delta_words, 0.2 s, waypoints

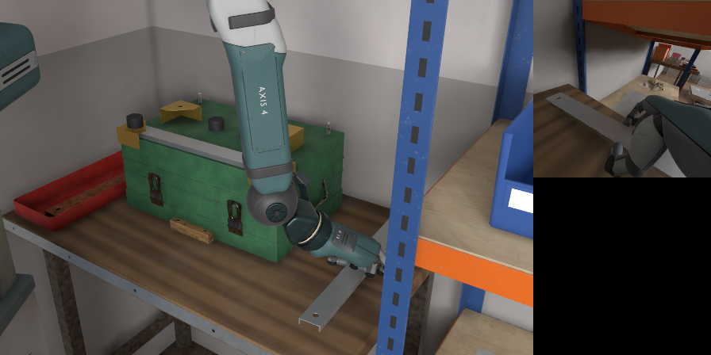R 154 602 824, 19 87 46, 92 0 -39, 20, tips 17 23 106, 17 70 108, 6 45 62. Base. Camera 634, 0 46 89, 100 1 0

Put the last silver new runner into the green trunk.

R up 23 tipaway 0 close 15t500506498i502491497m500499500 B500500500
